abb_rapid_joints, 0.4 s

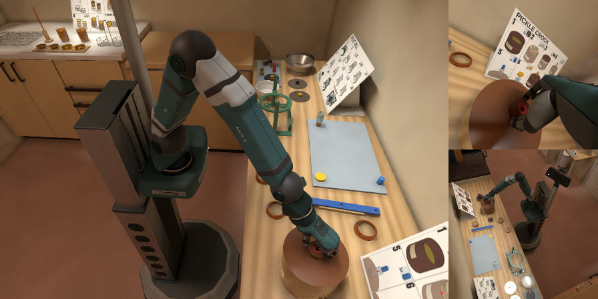R joints 31 20 122 2 0, 508 -255 169, 0 0 -100, 85 -52 0, 23, tips 15 21 124, 15 72 125, 6 45 63. Torso joints 661. Base. Camera 316 -597 872, -10 71 -70, 99 10 -4
MoveAbsJ [31.3,19.9,121.5,1.5,-0.1], vmax, fine, tool0;
g_MoveTo 22.6;
Set_thumb [14.8,20.8,124.2];
Set_index [15.0,72.2,125.3];
Set_middle [6.2,44.5,63.1];
Set_torso [661.0];
Set_base [0.0,0.0,0.0];

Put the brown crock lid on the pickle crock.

MoveAbsJ [31.4,19.6,121.5,1.8,-0.2], vmax, fine, tool0;
g_MoveTo 7.5;
Set_thumb [14.8,46.8,117.2];
Set_index [19.1,45.2,117.1];
Set_middle [6.3,44.6,63.1];
Set_base [0.3,0.0,0.0];
